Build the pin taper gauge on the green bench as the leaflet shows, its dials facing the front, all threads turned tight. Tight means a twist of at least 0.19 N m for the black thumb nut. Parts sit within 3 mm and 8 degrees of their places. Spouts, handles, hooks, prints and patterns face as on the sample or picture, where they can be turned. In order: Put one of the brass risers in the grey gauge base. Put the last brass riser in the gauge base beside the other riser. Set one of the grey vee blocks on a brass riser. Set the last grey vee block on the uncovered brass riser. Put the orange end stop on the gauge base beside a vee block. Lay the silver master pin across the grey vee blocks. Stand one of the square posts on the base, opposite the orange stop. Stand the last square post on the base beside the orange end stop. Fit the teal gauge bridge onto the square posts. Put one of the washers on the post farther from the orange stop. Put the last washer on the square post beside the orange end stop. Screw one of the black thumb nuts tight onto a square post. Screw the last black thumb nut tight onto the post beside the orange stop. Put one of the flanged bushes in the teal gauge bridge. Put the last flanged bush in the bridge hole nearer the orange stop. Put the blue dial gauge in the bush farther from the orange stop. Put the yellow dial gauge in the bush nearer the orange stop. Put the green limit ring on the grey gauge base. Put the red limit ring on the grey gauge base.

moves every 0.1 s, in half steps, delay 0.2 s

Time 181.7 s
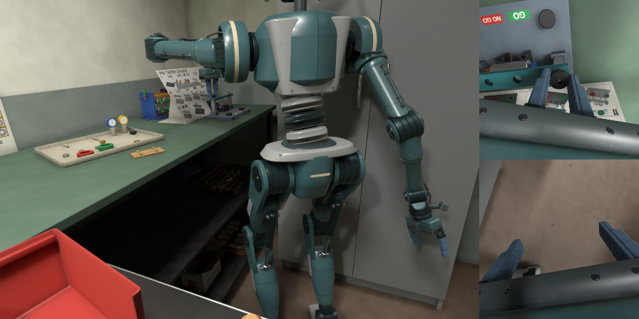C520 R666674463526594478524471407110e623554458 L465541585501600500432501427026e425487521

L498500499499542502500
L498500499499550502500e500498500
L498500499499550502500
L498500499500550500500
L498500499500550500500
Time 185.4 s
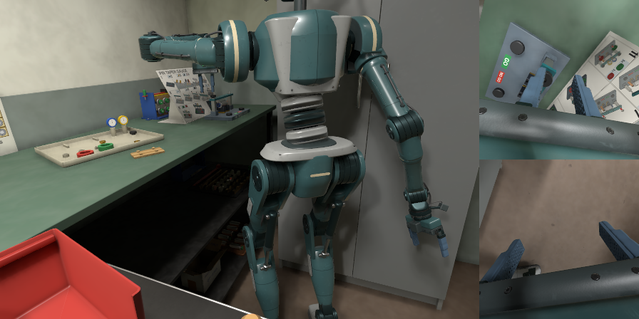C520 R666674463526594478524471407110e623554458 L457535579501600500400501500039e421486514

L459508467500462500500
L459510467498464499500
L459510469498464499500
L459512469500462500500
L461512468500462500500
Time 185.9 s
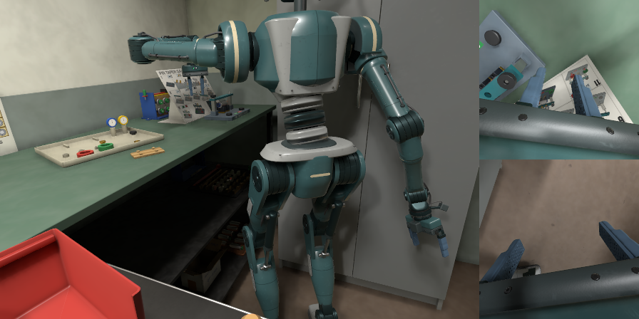C520 R666673463526594478524471407110e623554458 L445537570501600500408501462039e416488502

L461512468500464500500
L460512469499464502500
L459512469499462502500
L459512469500464500500
L461512468500464500500
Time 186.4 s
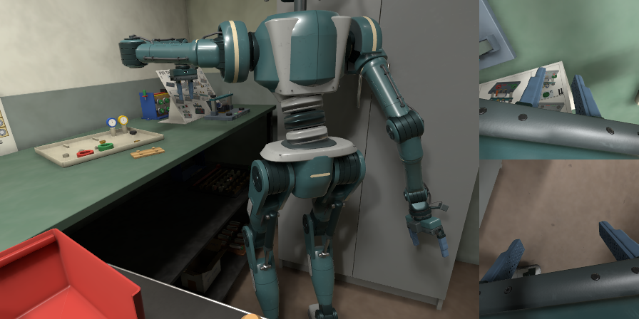C520 R666674463526594478524471407110e623554458 L435540562500600500424500435039e414490490

L461512468500464500500
L460512469500464500500
L459512469500462500500
L459512469498462499500
L460512469498464499500
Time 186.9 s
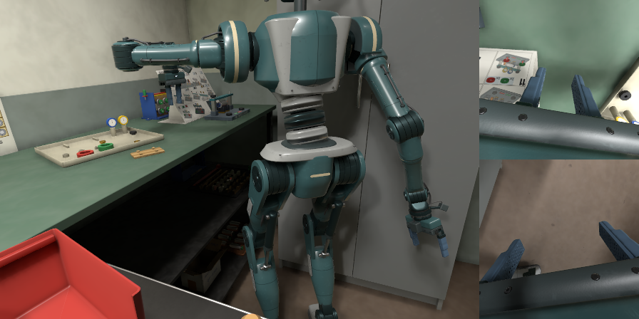C520 R666674463526594478524471407110e623554458 L423544552500600500455500411039e413493478

L460512469500464500500
L459510467500462500500
L459510467500462500500
L460512469499464502500
L460512469499464502500
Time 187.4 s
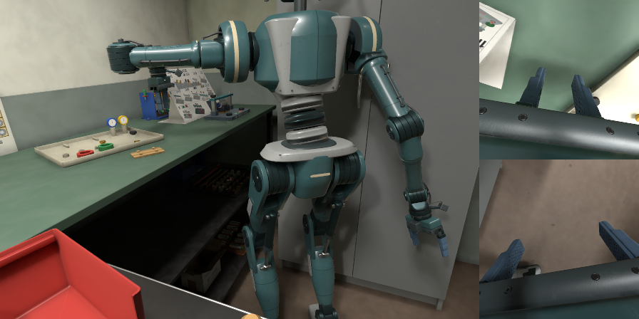C520 R666674463526594478524471407110e623554458 L413547544501600500485500401039e414494469

L459512469500464500500
L459512469500462500500
L461514468500462500500
L461514468500464500500
L459516469500464500500
